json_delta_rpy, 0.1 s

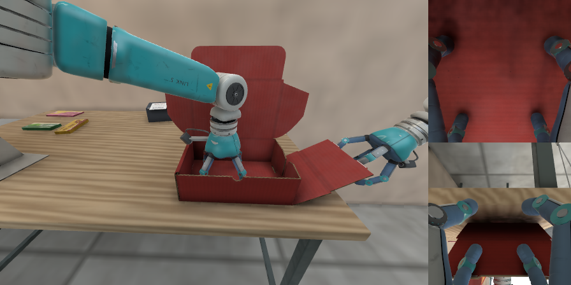R 480 -348 824, 6 71 -70, -67 55 50, 62, tips 0 -38 123, 38 0 123, 0 37 123, -38 0 123. L 495 -34 794, 0 0 -100, 75 66 0, 113, tips 0 64 123, 64 0 123, 0 -63 123, -64 0 123. Base. Head -2 28. Camera 167 -3 1066, 88 -3 -47, -3 -100 0

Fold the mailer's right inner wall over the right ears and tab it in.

{"right": {"position": {"x": 0.7, "y": 10.5, "z": 8.3}, "rotation": {"roll": -0.1, "pitch": 0.2, "yaw": 0.3}, "grip": 0.50}}
